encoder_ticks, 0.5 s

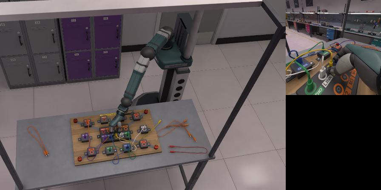R joints -49 74 63 -15 43, 560 622 56, -1 61 -79, 95 25 18, 5, tips 15 32 124, 16 62 125, 7 43 73. Torso joints 744. Base. Camera 830 1697 1846, -23 -60 -77, -96 25 10
1494,2888,2766,1873,2543,5,15,32,124,16,62,125,7,43,73,744,0,0,2048

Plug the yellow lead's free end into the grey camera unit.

1501,2849,2820,1858,2542,8,15,31,124,15,62,126,7,43,74,744,0,0,2048
